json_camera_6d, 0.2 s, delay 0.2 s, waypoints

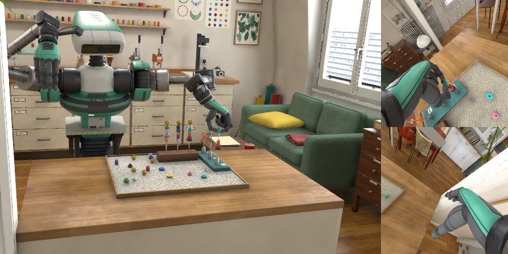R -447 -140 1281, -5 97 25, 30 25 -92, 96, tips 15 -12 123, 21 106 124, 4 106 125, -13 107 122, -28 104 102. L 113 26 1548, -5 100 8, -100 -4 -4, 3, tips 18 -34 106, 18 -59 108, 6 -44 65, -10 -42 58, -21 -41 53. Base. Camera 563, 5 -97 -25
{"right": {"position": [-0.447, -0.140, 1.281], "rotation": [0.953, -0.028, 0.303, 0.300, 0.252, -0.920], "gripper": 0.096, "thumb": [0.015, -0.012, 0.123], "index": [0.021, 0.106, 0.124], "middle": [0.004, 0.106, 0.125], "ring": [-0.013, 0.107, 0.122], "little": [-0.028, 0.104, 0.102]}, "left": {"position": [0.113, 0.026, 1.548], "rotation": [0.039, 0.083, -0.996, -0.998, -0.043, -0.042], "gripper": 0.003, "thumb": [0.018, -0.034, 0.106], "index": [0.018, -0.059, 0.108], "middle": [0.006, -0.044, 0.065], "ring": [-0.010, -0.042, 0.058], "little": [-0.021, -0.041, 0.053]}, "base": [0.000, 0.000, 0.000]}

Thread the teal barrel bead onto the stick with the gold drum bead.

{"right": {"position": [-0.447, -0.140, 1.281], "rotation": [0.952, -0.027, 0.304, 0.301, 0.251, -0.920], "gripper": 0.096, "thumb": [0.015, -0.012, 0.123], "index": [0.021, 0.106, 0.124], "middle": [0.004, 0.106, 0.125], "ring": [-0.013, 0.107, 0.122], "little": [-0.028, 0.104, 0.102]}, "left": {"position": [0.111, 0.049, 1.554], "rotation": [0.030, 0.081, -0.996, -0.998, -0.046, -0.033], "gripper": 0.000, "thumb": [0.017, -0.036, 0.105], "index": [0.019, -0.054, 0.106], "middle": [0.006, -0.045, 0.065], "ring": [-0.010, -0.042, 0.058], "little": [-0.021, -0.041, 0.052]}, "base": [0.000, 0.000, -0.001]}
